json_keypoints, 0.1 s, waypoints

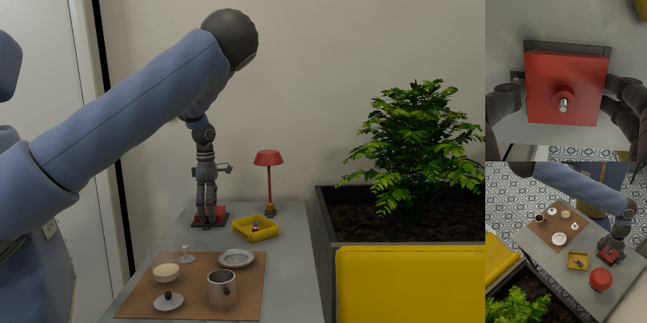R 598 196 857, 0 1 -100, -45 -89 -1, 85, tips 0 -56 177, 15 51 178, -15 51 178. Base. Camera 297 -928 1279, 35 91 -22, 93 -37 -6
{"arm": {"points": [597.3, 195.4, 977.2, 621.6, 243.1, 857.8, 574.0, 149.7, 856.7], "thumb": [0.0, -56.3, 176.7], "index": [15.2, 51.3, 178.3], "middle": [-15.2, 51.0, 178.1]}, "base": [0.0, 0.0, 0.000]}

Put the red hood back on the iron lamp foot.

{"arm": {"points": [596.6, 196.1, 977.9, 627.7, 254.4, 858.4, 568.3, 138.4, 857.4], "thumb": [0.0, -67.9, 176.7], "index": [15.2, 65.4, 178.3], "middle": [-15.2, 66.1, 178.2]}, "base": [0.1, 0.1, 0.000]}
